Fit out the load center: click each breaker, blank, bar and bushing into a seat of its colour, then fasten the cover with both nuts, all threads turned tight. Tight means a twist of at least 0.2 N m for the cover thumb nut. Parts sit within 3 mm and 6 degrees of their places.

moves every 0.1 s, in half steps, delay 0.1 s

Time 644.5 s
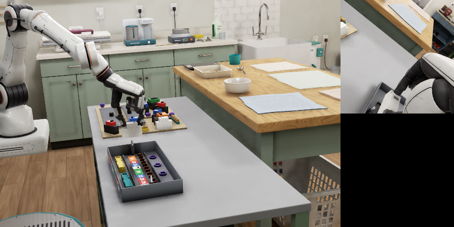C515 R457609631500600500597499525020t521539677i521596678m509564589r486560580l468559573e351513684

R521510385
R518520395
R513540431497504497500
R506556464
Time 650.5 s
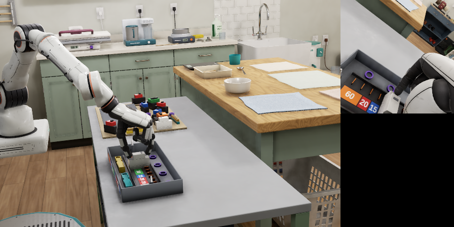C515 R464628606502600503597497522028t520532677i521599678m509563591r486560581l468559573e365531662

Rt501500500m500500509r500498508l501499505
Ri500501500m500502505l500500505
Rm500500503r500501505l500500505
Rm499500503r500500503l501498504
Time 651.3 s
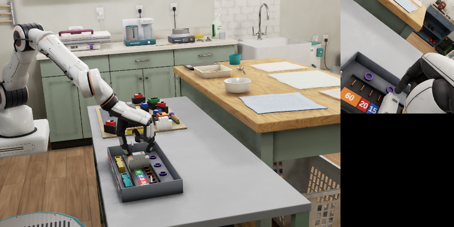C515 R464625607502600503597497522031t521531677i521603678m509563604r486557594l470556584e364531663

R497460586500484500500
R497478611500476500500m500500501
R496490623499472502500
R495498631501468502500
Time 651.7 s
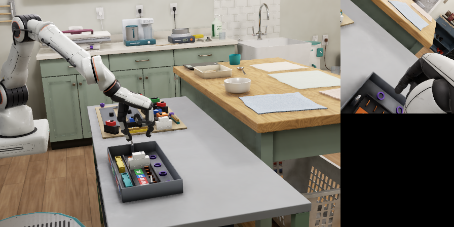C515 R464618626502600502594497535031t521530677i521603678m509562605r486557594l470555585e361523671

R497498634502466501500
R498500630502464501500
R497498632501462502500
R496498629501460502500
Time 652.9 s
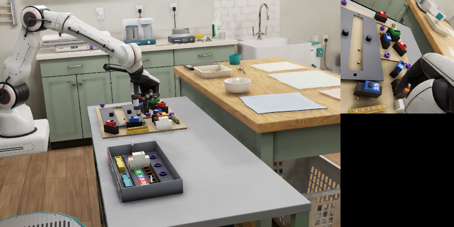C515 R461618711499600501531500595031t521530677i521603678m509562605r486557594l470555585e363516698

R496498629502460501500
R495498631502462501500
R496498629502464501500
R495498631502464499500
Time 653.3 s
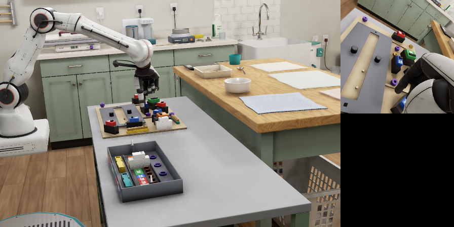C515 R461618739499600500502500600031t521530677i521603678m509562605r486557594l470555585e369518706

R496500629502466499500
R496498621502472499500
R497498611502476501500
R495500596504480501500
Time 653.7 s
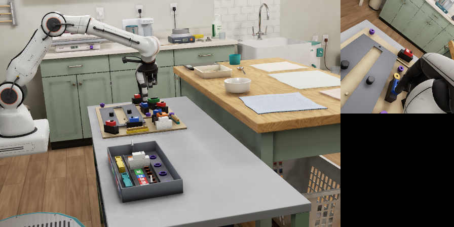C515 R460618766499600499478501598031t521530677i521603678m509562605r486557594l470555585e375523717

R497506580502484499500
R499510556502490499500
R499514535
R498512514
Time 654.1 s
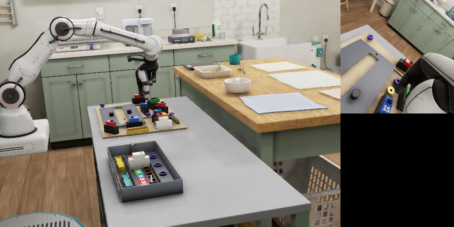C515 R459619781499600499468501595031t521530677i521603678m509562605r486557594l470555585e380528725

R499504504502500499500
R499498498
hold
hold
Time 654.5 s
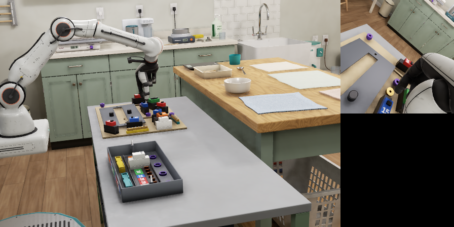C515 R459621783499600500467500594031t521530677i521603678m509562605r486557594l470555585e381529726

hold
R499498496
hold
R499498496
hold
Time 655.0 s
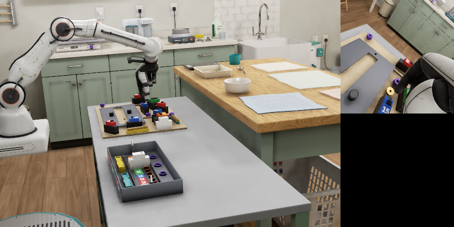C515 R459621783499600500467500595031t521530677i521603678m509562605r486557594l470555585e381529725

hold
hold
R498514499500502500500
R496530501t500503500i500498500
R496536501
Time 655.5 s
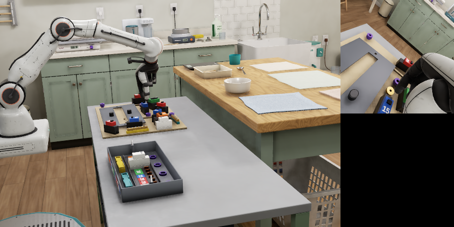C515 R459622783499600500468500595031t521530677i521603678m509562605r486557594l470555585e381529725

R498530499t501508499i501493499m500500497r500501497l501501498
R499522498t500501500i500499500m499500500r500501500l501500500
R499516498t500505499i500495499m500500499r500500499l500500499
R499508498t500497500i499501500m500500502r500500502l500500501
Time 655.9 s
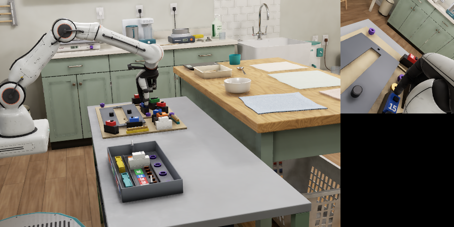C515 R459629783499600500468500595023t522536676i522599677m509562604r486557592l470556583e382531726

Rl500500501
Rt500503501i500498501
Rt500503501
Rt500505500i500498501
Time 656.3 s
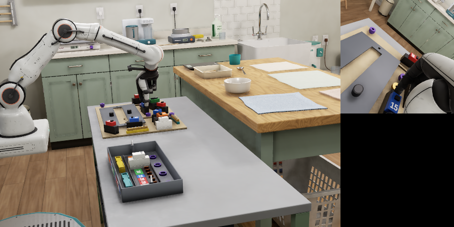C515 R459630783499600500468500595024t521534676i522598677m509561605r486557594l470556585e383531726

Rt500503499
Rt500508498i500493498m500500498r500500497l500500498
Rt501514497i501487497m500499495r500500496l501500496
Rt501516496i502486496r500500496l501501496
Ri502486497m500500495r500500496l501501496
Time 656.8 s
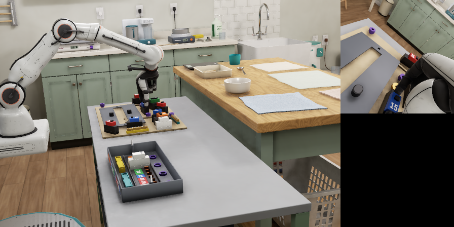C515 R459630783499600500468499595020t522538677i522596678m509561603r486557591l470556583e383531726

Rm500500495r500500496l501501496
Rm500500496r500500496
Rm500500496r499501496l500501497
R498488499m500500496r499501496l500501497
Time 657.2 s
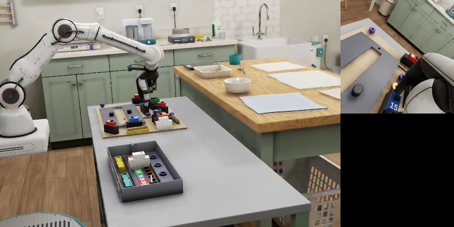C515 R459630783499600500468500595019t522538676i522596678m509561596r486557586l470557578e383531726

R498464499m500500496r500501496l500501497
R499436487500504500500m500501496r500501497l500501497
R499418466500508500500
R499424434500514500500m500502498r499502498l500501498
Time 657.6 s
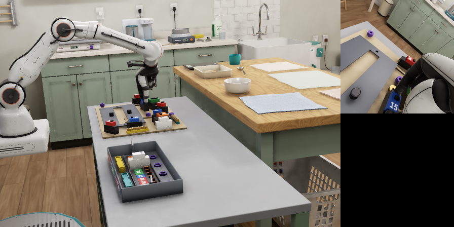C515 R459623782499600500469500595019t522539676i522596678m509561591r486558582l469558574e380529725

R500452401500520500500
R500474380499526502500
R499482373499530502500
R500482371499532502500
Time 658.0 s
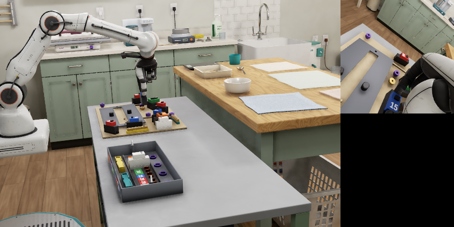C515 R459612763499600501483499599020t522539676i522596678m509563589r486560580l469559572e372521716

R500484371499534502500
R502488372498536501500
R499490373498538501500
R499494373498538501500
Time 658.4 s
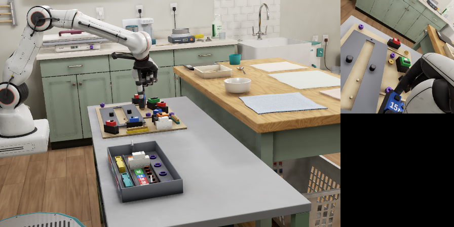C515 R460609736499600502510498600020t522539676i522596678m509563589r486560580l469559572e364516706

R500496371498540501500
R499498373498540499500
R500498371498540499500
R498498371498542501500
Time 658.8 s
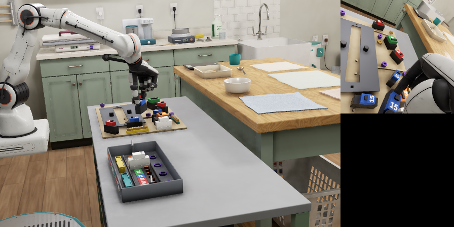C515 R460608708499600502539498592020t522539676i522596678m509563589r486560580l469559572e358513699

R499498373496542501500
R499498373496540499500
R499498373498540499500
R500498371498540499500
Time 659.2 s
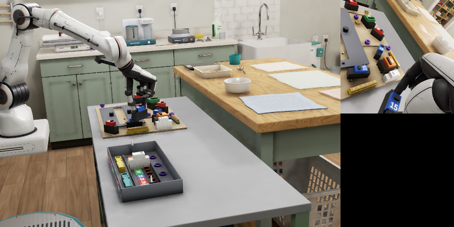C515 R461608681499600503565499576020t522539676i522596678m509563589r486560580l469559572e355513692

R500498371496538499500
R499498373496536499500
R501498374498536499500
R502500372498534499500
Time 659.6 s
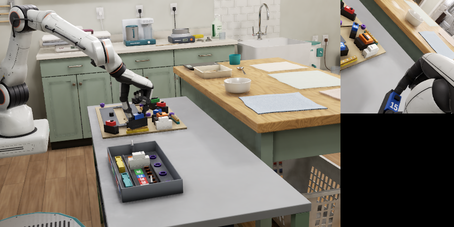C515 R461608653499600503584499554020t522539676i522596678m509563589r486560580l469559572e355515685

R501500374496532499500
R500504380496528499500
R499516390496524499500
R500534415496518499500
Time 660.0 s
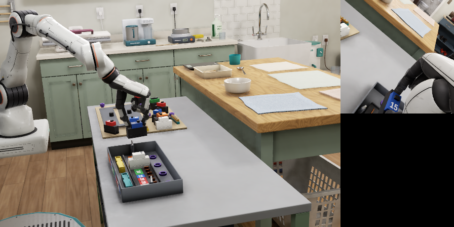C515 R461609626500600504595499533020t522539676i522596678m509563589r486560580l469559572e358520675

R500552454496510499500
R500558484496504499500
R501550496
R500530500
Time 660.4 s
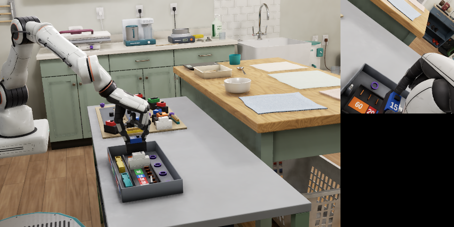C515 R461619613500600504597499524020t522539676i522596678m509563589r486560580l469559572e361525668

hold
hold
R499496502
hold
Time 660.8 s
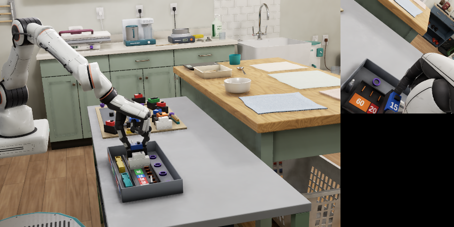C515 R462623613500600503597499524020t522539676i522596678m509563589r486560580l469559572e362526667

hold
hold
R496496505t501514497i502485496r500501499
hold
hold
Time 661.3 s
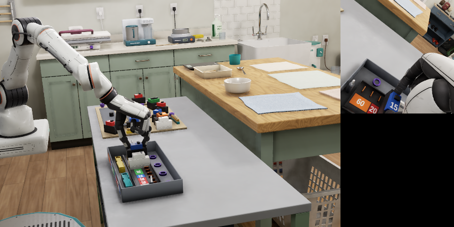C515 R461623614500600502597499524020t522538676i522596678m509563589r486560579l469559572e362526668

hold
R501504496
R503508490501500498500
R500510492
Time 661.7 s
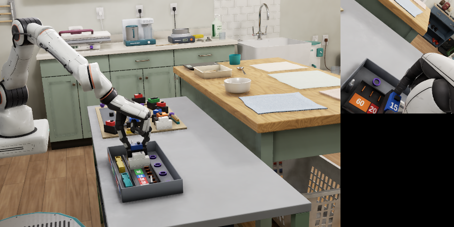C515 R462624613500600502597499524020t522538676i522596678m509563589r486561579l469559572e362526667

R499508498
R499506502
R499506502
R498504501
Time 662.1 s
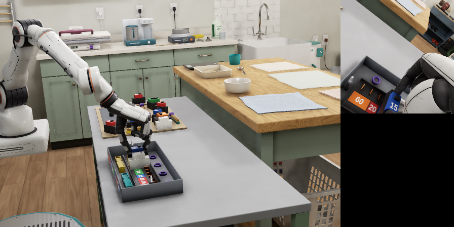C515 R462626612501600503597498524020t522538676i522596678m509563589r486561579l469559572e363527666

R498504501
R498502501
hold
hold
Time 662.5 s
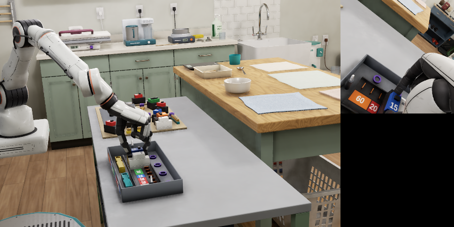C515 R462628612501600503597499524020t522538676i522596678m509563589r486561579l469559572e363527666

hold
R498504501
R498512501
R499518502
R499520502
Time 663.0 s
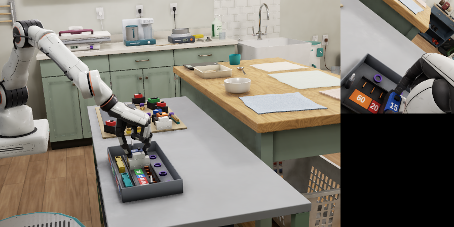C515 R462629612501600503597498524020t522538676i522596678m509563589r486561579l469559572e363528666

R498528501500500500500
R498532501
hold
R498530501
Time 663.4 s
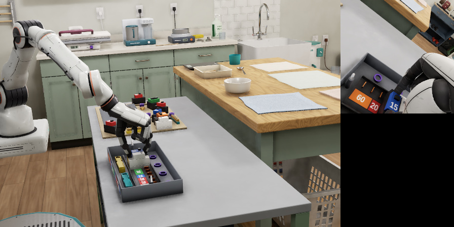C515 R462629612500600502597499524020t522539676i522596678m509563589r486561579l469559572e364528665

R498520501
R498508501
R498500501
R498496501
R498494501
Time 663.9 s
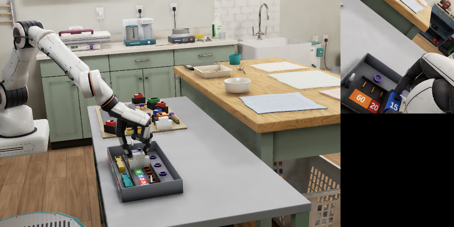C515 R462629612500600503597499524020t522538676i522596678m509563589r486561579l469559572e364528665

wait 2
R498496501
R498500501t501511498i501489498
Rt500504499i500496499
Rt500499500i500501500
Rt500498500
Rt500498500i500501500
Rt500497500i500502500
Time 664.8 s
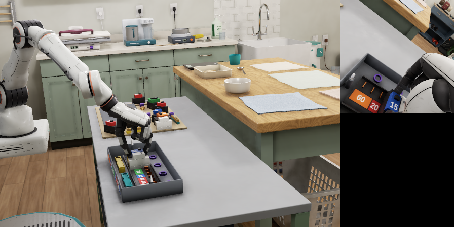C515 R462629612501600503597499524022t522537676i522599678m509563589r486561579l469559572e363528665

Rt500496500i500502500
hold
Rt500496501i500499500
hold
Rt501500500r501500500l499500500
Rt500501500
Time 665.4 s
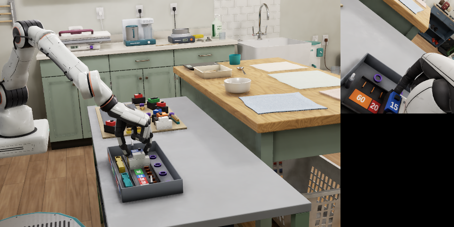C515 R462629612501600503597498524027t522533677i522600678m509563589r486561579l468559572e363528665

Ri501498500
R499494504t500498500i501500500m500500501r499500501l501500501
R498472506t500497500i500501500m500499507r499496504l502498504
R498448514i499503500m500499508r499497509l502496506
R498440545m500500509r500499506l501498505
R494452581t500499500m500500508r500500504l500499503
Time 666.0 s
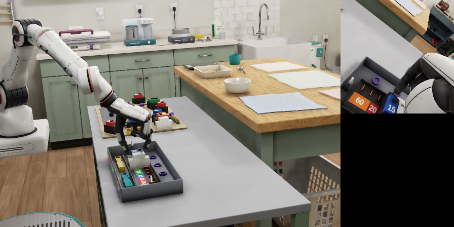C515 R462624613501600503597498524029t522531677i522601678m509562596r486557584l469557576e362526667

R494472612m500499507r500500503l500500502
R493490626499498502500l501500502
R493498633m500500502r500500503l501500502
R490498634500496500500r500500503l501500502
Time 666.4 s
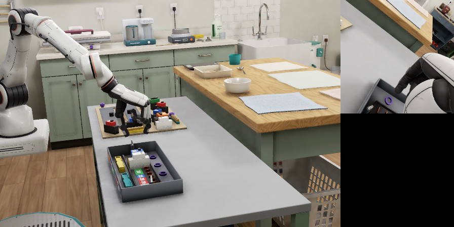C515 R461618635501600502597498524030t522530677i522603678m509561604r486557589l469556580e355516681

R491498632r500500503l500500502
R492498630502498501500r500500503l500500503
R493498631502498501500
R493498633502496501500l501500502
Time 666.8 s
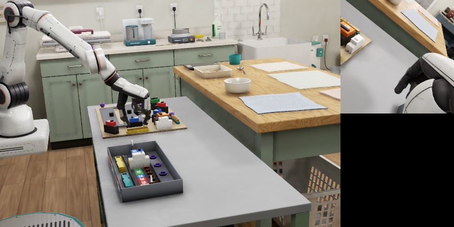C515 R459618663501600501597499525030t522530677i522603678m509562605r486557593l469556583e347510694

R492498635
R491498632502496501500
R492498628
R492498628502496501500
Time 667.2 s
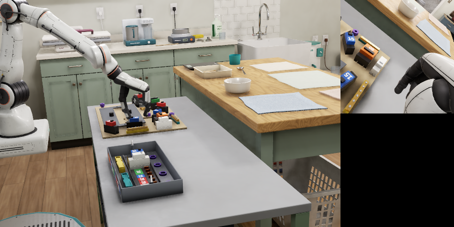C515 R457618692500600501596499527031t522530677i522603678m509562605r486557594l470556584e339507703

R493498633
R493500633500498500500
R492500628500496500500
R492498630
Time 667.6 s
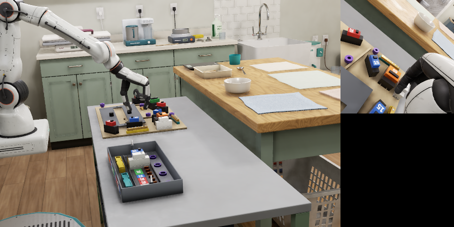C515 R456618721500600500596500529031t522530677i522603678m509562605r486557594l470556584e335506708

R492498630
R492498630502498501500
R492498630502496501500
R493498631
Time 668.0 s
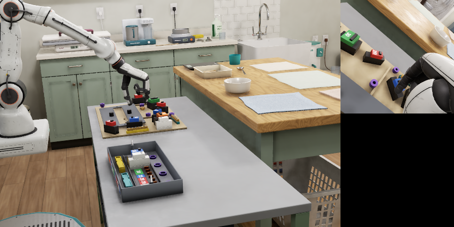C515 R454618749499600500595501531031t522530677i522603678m509562605r486557594l470556584e336506712

R492500630502498499500
R491500632502496499500
R492500628
R492498628504498501500
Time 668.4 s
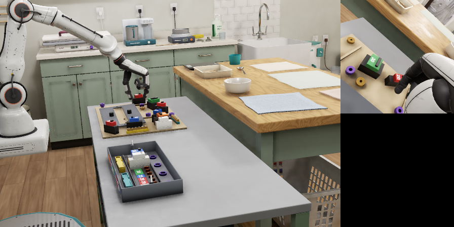C515 R452618778499600499594501533031t522530677i522603678m509562605r486557594l470556584e342508719

R492500630
R492500628502498501500
R492500622
R493498610502498499500
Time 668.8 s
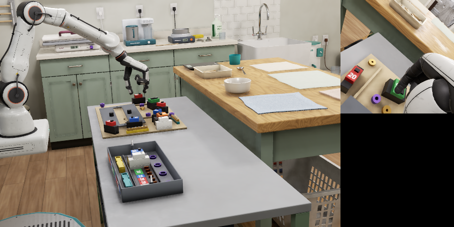C515 R450619806498600499594502534031t522530677i522603678m509562605r486557594l470556585e349512731

R495500596
R496504578
R496510553
R497514532
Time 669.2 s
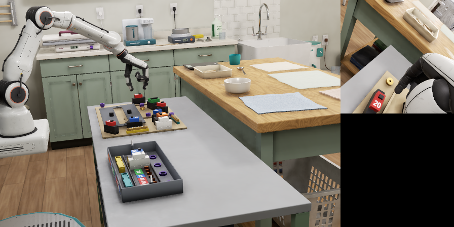C515 R449619828499600499594502535031t522530677i522603678m509562605r486557594l470556585e354518742

R498510514
R499502502
hold
hold
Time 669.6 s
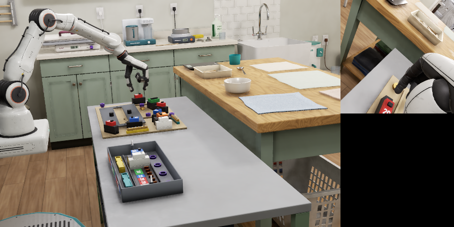C515 R449622833499600500594501535031t522530677i522603678m509562605r486557594l470556585e356520745

hold
hold
R499496496
R500496494
hold
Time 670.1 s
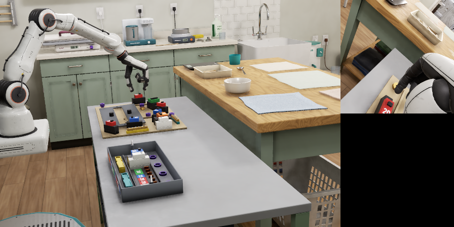C515 R449622833499600500594501535031t522530677i522603678m509562605r486557594l470556585e355520745

hold
hold
R497512497500498500500
R493526496t500503500i500497500
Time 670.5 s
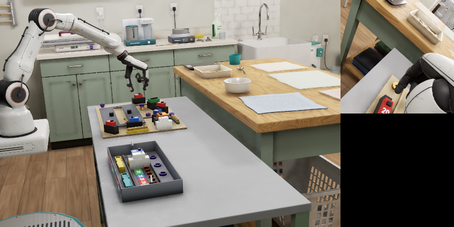C515 R449622832499600500594501535031t522530677i522603678m509562605r486557594l470556584e355520745

R495534496t500504499i500496499r500500499
R496530499t500502500i500498500r500500499
R499524498t500504500i500497500
R499514498501500498500t500508499i500492499m500500496r500500496l500500497
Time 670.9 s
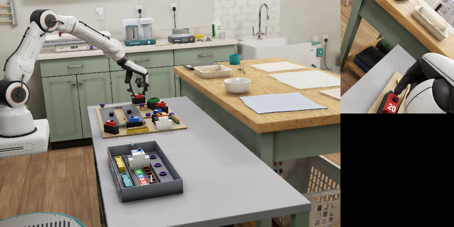C515 R448629832499600500593501536026t522533676i522600678m509562605r486557593l470556584e357521746

R499506498t500499500i499500500m500500501r500500501l500499500
Rl500500501
Rt500496501i500504501r500500502
Rt500501500i500502500
